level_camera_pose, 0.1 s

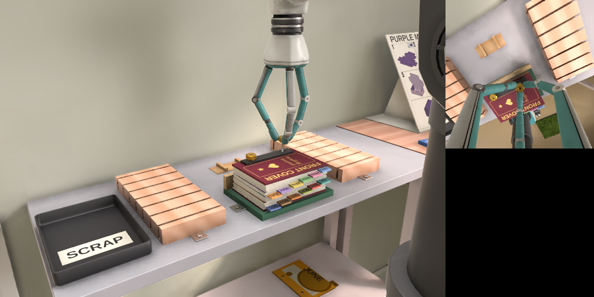R 117 259 750, -1 100 0, 90 0 -43, 15, tips 0 -14 199, 12 7 199, -11 7 199. Base. Camera 1144, -1 35 94, 100 2 0
R529565438499600500590500457015t500500500i500500500m500500500 B500500500

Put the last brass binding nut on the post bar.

R529566437499600500590500457000t500510497i486493495m513491495
